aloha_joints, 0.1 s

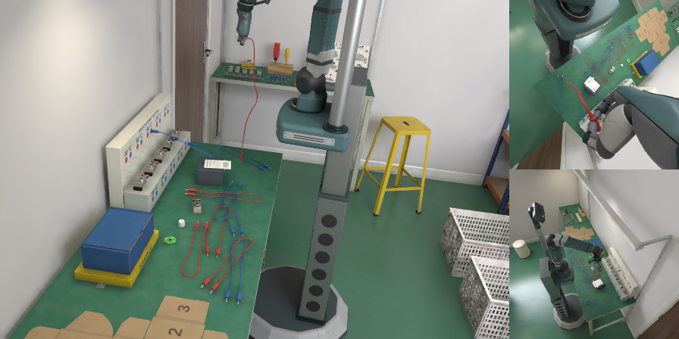R joints 28 -11 113 67 -129, 377 -207 1384, 24 -65 -72, -6 73 -68, 0, tips 19 36 105, 19 57 107, 7 45 63. Torso joints 830. Base. Camera -49 1718 1824, 15 -87 -47, -97 -21 8
[0.484, -0.190, 1.980, 1.175, -2.252, 0.00, 0.019, 0.036, 0.105, 0.019, 0.057, 0.107, 0.007, 0.045, 0.063, 0.830, 0.000, 0.000, 0.000]

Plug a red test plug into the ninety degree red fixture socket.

[0.484, -0.190, 1.979, 1.175, -2.252, 0.00, 0.020, 0.047, 0.100, 0.021, 0.046, 0.100, 0.007, 0.045, 0.062, 0.830, 0.000, 0.000, 0.000]
